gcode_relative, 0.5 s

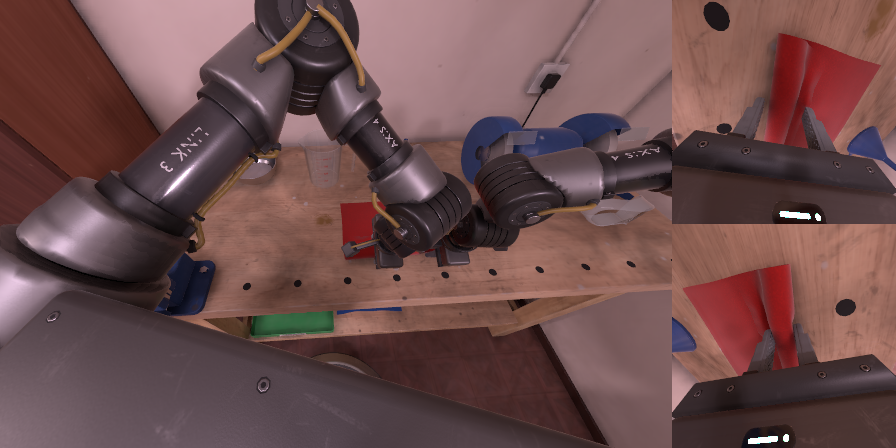R 472 -141 901, 35 11 -93, -89 -28 -37, 27. L 432 -11 906, 36 12 -93, 89 27 38, 54. Base. Camera 122 18 1393, 59 15 -80, 24 -97 0

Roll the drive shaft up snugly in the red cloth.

T1 G91 G1 X11.0 Y2.4 Z3.3 A-11.3 B30.4 C-3.1 S0.0
T2 G91 G1 X6.2 Y2.7 Z0.8
